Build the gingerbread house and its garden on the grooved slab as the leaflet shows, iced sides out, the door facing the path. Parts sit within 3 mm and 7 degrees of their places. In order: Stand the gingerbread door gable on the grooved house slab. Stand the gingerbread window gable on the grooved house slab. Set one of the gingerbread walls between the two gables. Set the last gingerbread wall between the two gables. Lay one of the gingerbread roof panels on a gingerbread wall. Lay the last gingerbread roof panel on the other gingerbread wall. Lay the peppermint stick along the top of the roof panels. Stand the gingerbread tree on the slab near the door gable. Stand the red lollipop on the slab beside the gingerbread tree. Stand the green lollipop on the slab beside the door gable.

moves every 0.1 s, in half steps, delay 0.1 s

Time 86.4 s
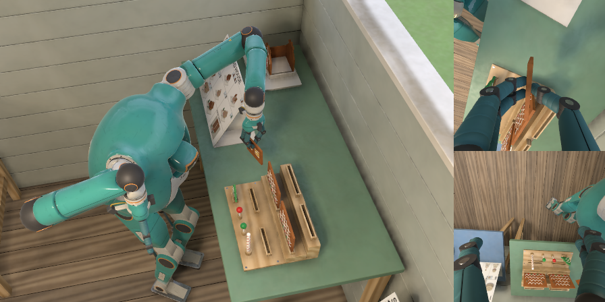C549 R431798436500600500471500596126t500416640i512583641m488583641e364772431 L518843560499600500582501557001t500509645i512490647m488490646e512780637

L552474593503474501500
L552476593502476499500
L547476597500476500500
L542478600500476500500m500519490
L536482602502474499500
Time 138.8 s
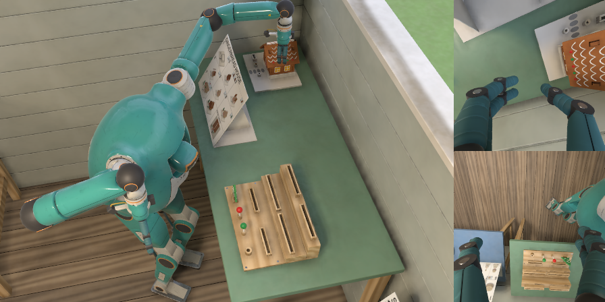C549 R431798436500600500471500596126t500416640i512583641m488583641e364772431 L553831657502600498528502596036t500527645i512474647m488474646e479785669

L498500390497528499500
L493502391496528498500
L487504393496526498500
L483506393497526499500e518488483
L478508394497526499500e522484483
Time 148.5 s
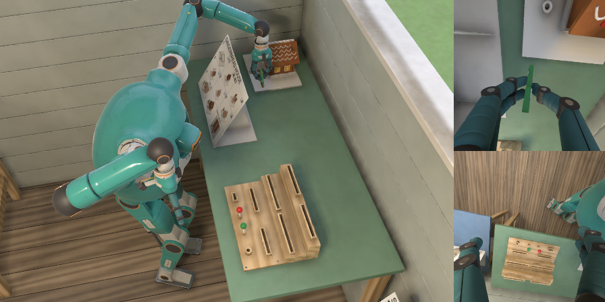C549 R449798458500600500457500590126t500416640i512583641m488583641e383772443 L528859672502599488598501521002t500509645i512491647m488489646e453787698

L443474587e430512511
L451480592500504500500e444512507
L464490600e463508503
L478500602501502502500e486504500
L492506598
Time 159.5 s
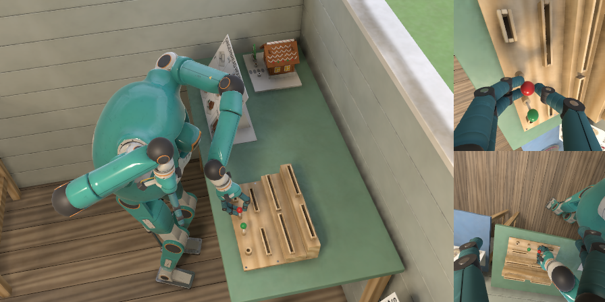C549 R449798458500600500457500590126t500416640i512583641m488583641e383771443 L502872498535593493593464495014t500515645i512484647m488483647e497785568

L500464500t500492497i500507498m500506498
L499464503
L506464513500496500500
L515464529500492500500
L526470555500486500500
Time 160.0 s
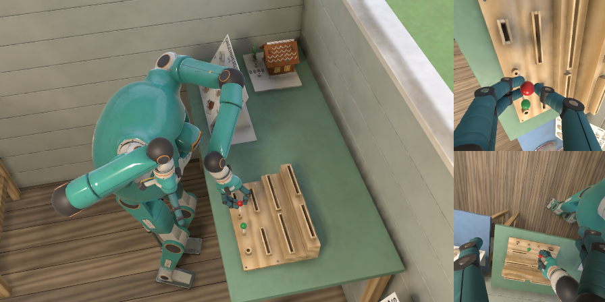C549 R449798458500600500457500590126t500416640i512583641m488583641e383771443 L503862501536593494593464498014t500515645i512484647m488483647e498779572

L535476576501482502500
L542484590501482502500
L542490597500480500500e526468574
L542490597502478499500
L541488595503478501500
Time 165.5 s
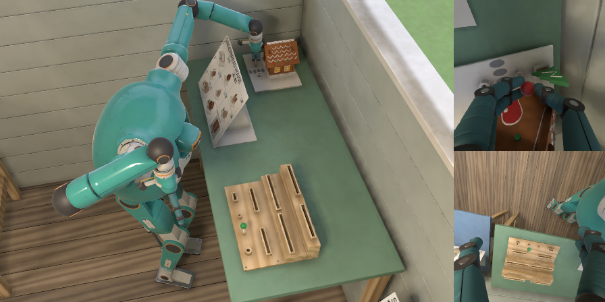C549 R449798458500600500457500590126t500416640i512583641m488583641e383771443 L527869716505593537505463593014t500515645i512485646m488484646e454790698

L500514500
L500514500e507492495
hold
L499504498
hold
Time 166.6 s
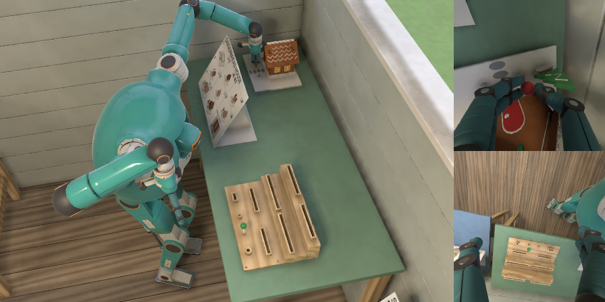C549 R449798458500600500457500590126t500416640i512583641m488583641e383771443 L527872716505593537505463593017t500517646i512483647m488483646e455789698

Lt500504500i500496500m500496500
Lt500510500i500491500m500490500
L502498499t500509500m500494500
L500484493m500495500
L498468487
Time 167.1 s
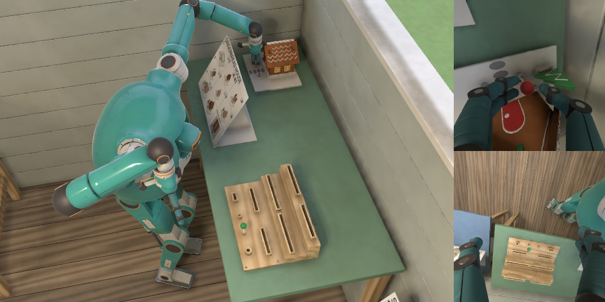C549 R449798458500600500457500590126t500416640i512583641m488583641e383771443 L527870716505593537505463593035t500527646i512474647m488474646e455789698

L496456481
L496446476
L495438472
L495432465
L494426453
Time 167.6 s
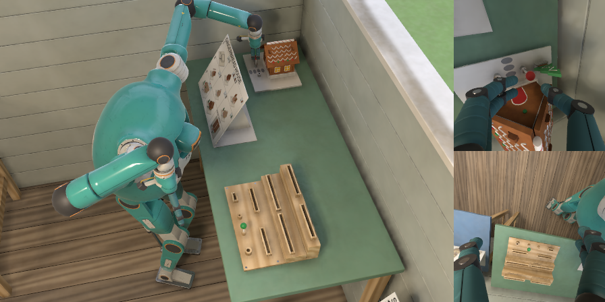C549 R449798458500600500457500590126t500416640i512583641m488583641e383771443 L526855708505593537505463593037t500528646i512474647m488474646e450789699

L496420445
L503418437
L513422430
L523430424
L530438419501502502500
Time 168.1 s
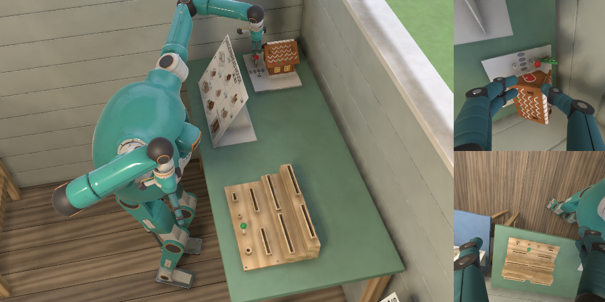C549 R449798458500600500457500590126t500416640i512583641m488583641e383771443 L528833691505593537505462592037t500528646i512474647m488474646e456786697

L531454418501510502500
L530470416500520500500
L529484412502530499500
L529496408502536499500e544480475
L527506401503536501500e546476471
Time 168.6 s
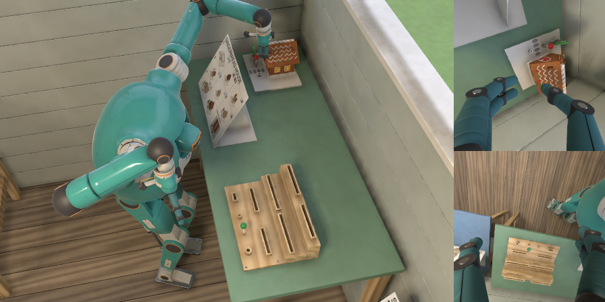C549 R449798458500600500457500590126t500416640i512583641m488583641e383771443 L537826666514592537525461589037t500528646i512474647m488474646e470780691

L525512398503536501500e550476466
L524518397500534500500
L521520396500534500500
L516522397501534502500
L514524396501532502500
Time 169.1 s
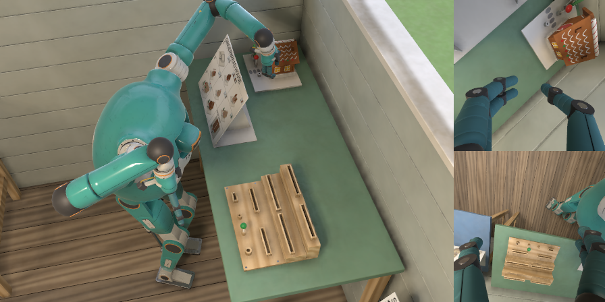C549 R449798458500600499457501590126t500416640i512583641m488583641e383771443 L543831638524591533552459575037t500528646i512474647m488474646e485775680

L511524396498532501500e550486449
L508524398498532501500e548486446
L505524397499532503500e550492442
L503524394499532503500e547494438
L499524396499530503500
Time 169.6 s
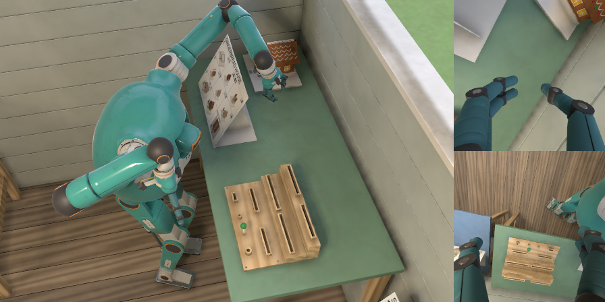C549 R449798458500600500457500590126t500416640i512583641m488583641e383772443 L544838609531592524573461556037t500528646i512474647m488474646e499773663

L496522396498530504500
L495528397498530504500
L492524396498530504500
L489524396498530504500e532506427
L485524396498532504500e527506426
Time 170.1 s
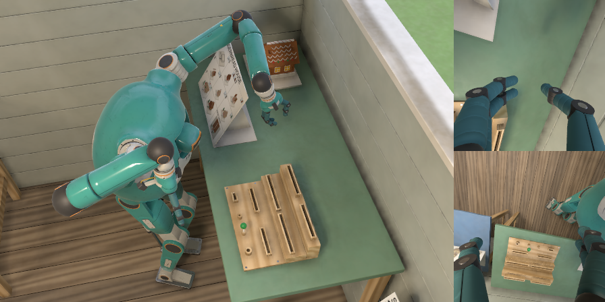C549 R449798458500600499457500590126t500416640i512583641m488583641e383771443 L542845580532593514587465533037t500528646i512474647m488474646e510774643

L480524397498532504500e524510428
L479524398496532505500e521514428
L475526400497532507500
L471524401496530505500
L467524402495530506500
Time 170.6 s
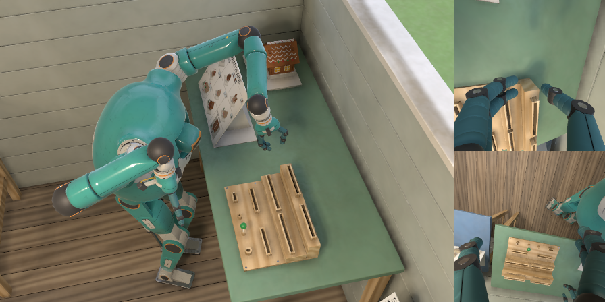C549 R449798458500600500457500590126t500416640i512583641m488583641e383771443 L536851552530595503595470506037t500528646i512474647m488474646e515778623

L462526402496532508500
L461524403496532508500
L457524406496532508500
L454524408496534508500e495522433
L449524409494534509500e491522434
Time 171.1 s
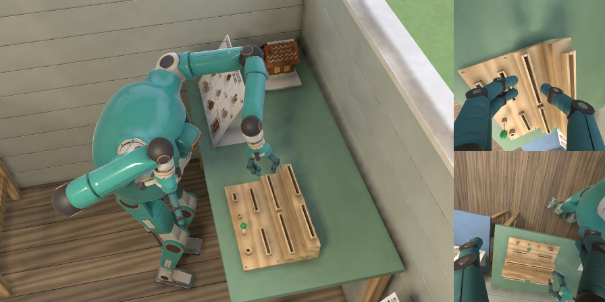C549 R449798458500600500457500590126t500416640i512583641m488583641e383771443 L524858525521597492595477478037t500528646i512474647m488474646e515785603

L446524411494532509500
L445522412494532509500
L446522411493532512500
L451520410493532512500
L461516408493524507500
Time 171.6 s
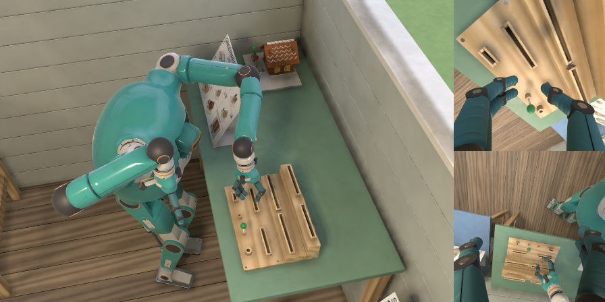C549 R449798458500600500457500590126t500416640i512583641m488583641e383771443 L509864500507598482586485451037t500528646i512474647m488474646e511795584

L472512410495514503500
L487506424497506502500
L498502443498502501500
L501502470
hold
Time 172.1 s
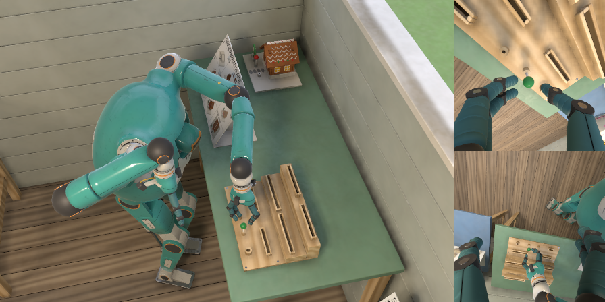C549 R449798458500600500457500590126t500416640i512583641m488583641e383771443 L505866482503598480582486445037t500528646i512474647m488474646e501800568

hold
hold
L501512497t500496500i500505500m500503501
L501526494t500495500m500504501
L501532494t500495500i500505500m500505500
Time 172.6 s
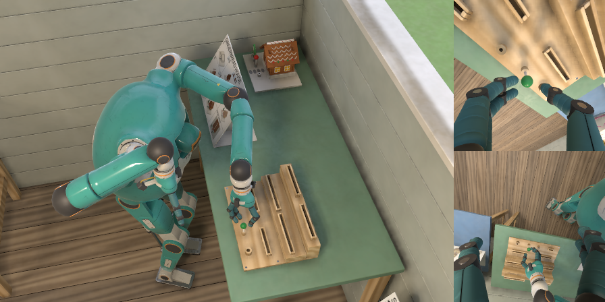C549 R449798458500600500457500590126t500416640i512583641m488583641e383771443 L505869482503598480582486445032t500525646i512477647m488475647e501802568

L502530496t500495500i500505500m500506500
L501518497t500495500i500505500m500506500
Lt500495500i500505500m500505500
Lt500495500i500506500m500506500
Lt500495500i500506500m500506500
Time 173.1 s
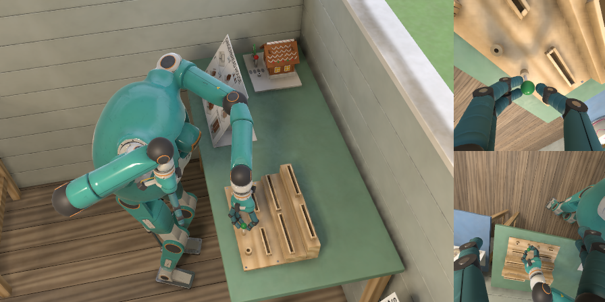C549 R449798458500600500457500590126t500416640i512583641m488583641e383771443 L505873481503598480582486445018t500518646i512483647m488483647e500805567

Lt500499500i500506500m500506500
Lt500497499i500502499m500502499
Lt500492497i500504498m500504498
L500498500t500487495i500506497m500506497
L500486500i500507497m500507497
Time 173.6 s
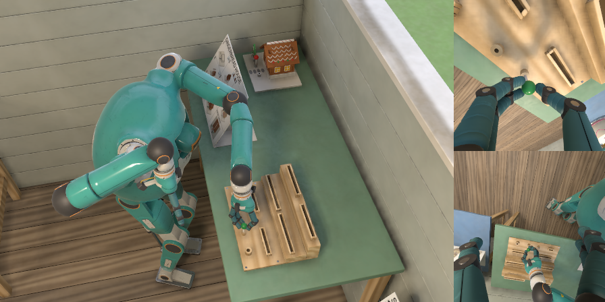C549 R449798458500600500457500590126t500416640i512583641m488583641e383771443 L505873481503598480582486445014t500517646i512485647m488485647e500804567

L500472500t500488496i500509497m500509497
L500464500
L498462504
L497464517t500489495
L497466534
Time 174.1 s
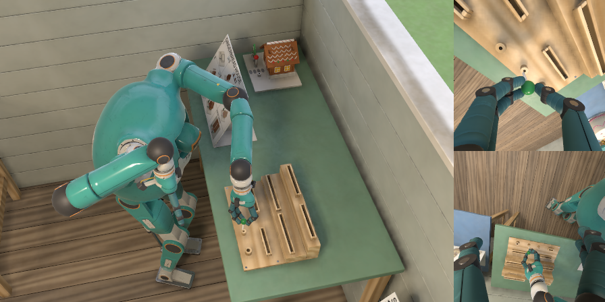C549 R449798458500600500457500590126t500416640i512583641m488583641e383771443 L505864482504598479582486445014t500516646i512485647m488485647e501799569

L494474562501498502500
L492482588
L496492604
L503496607501498502500
L517490595503486501500
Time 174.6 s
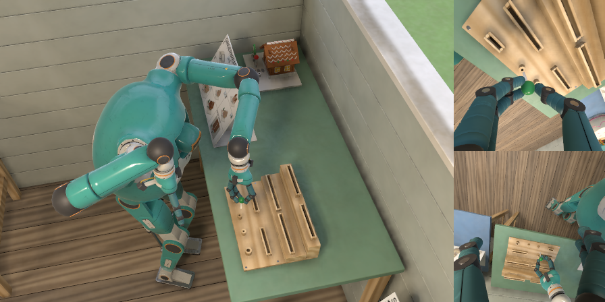C549 R449798458500600500457500590126t500416640i512583641m488583641e383771443 L504859506504598479583486447014t500516645i512485647m488485647e513792591

L532480585502472499500
L539474585502464499500
L544472589502462499500
L547470589500462500500
L549466590501462502500
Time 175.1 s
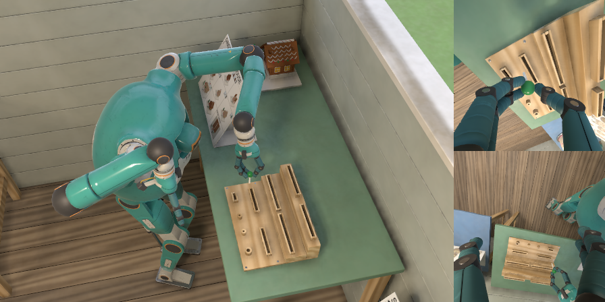C549 R449798458500600500457500590126t500416640i512583641m488583641e383771443 L515852530511598482596484475014t500516645i512485647m488485647e517785614

L549466590503462501500e492470581
L548466588502462499500
L543468592500462500500
L541470595500462500500
L538474598502464499500
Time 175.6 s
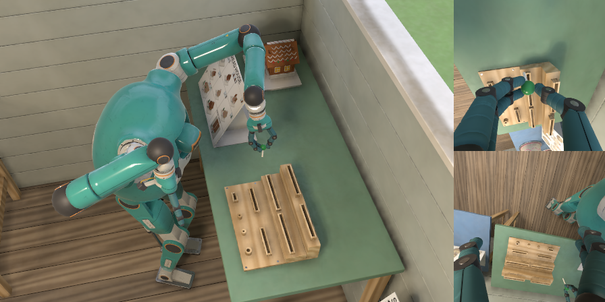C549 R449798458500600500457500590126t500416640i512583641m488583641e383771443 L528843555517598487598484511014t500516645i512485647m488485647e513779637

L535478600503464501500
L530480601501464502500e467490576
L528482602500464500500e461490578
L525484604500464500500e459494572
L522490606501464502500e458502570
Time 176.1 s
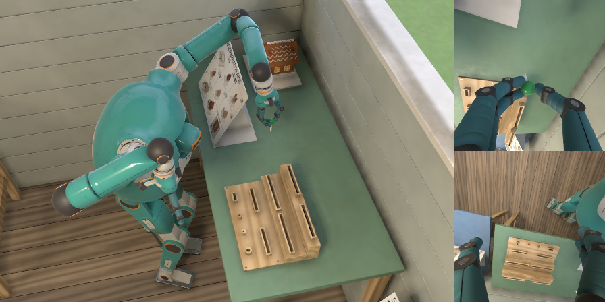C549 R449798458500600500457500590126t500416640i512583641m488583641e383771443 L537838583520598494589484544014t500516645i512485647m488485647e504777659

L519492606500464500500e454506570
L515494606500464500500e449502567
L510500607501464502500
L509500608500464500500
L504502609500462500500
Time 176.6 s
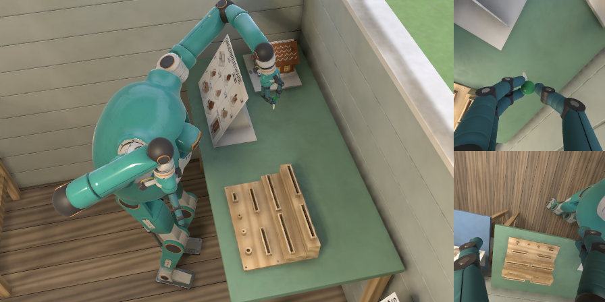C549 R449798458500600500457500590126t500416640i512583641m488583641e383772443 L541837613521598501569485571014t500516645i512485647m488485647e490779677

L501506608501462502500
L499508608501464502500
L496510607500464500500
L491512608500462500500
L487514606500462500500
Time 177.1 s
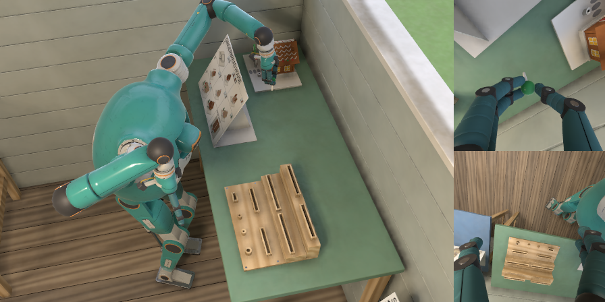C549 R449798458500600500457500590126t500416640i512583641m488583641e383772443 L540839643519598508539486591014t500516645i512485647m488485647e474783690

L485514602500462500500
L482514602500462500500
L481516600500468500500
L477516598501474502500
L477518601501484502500
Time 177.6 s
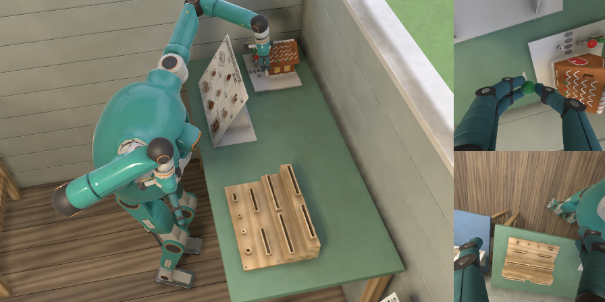C549 R449798458500600500457500590126t500416640i512583641m488583641e383772443 L535843671515598513509486599014t500516645i512485647m488485647e458785696

L477520601
L481526596e452510511
L486532582
L494538565
L498544550
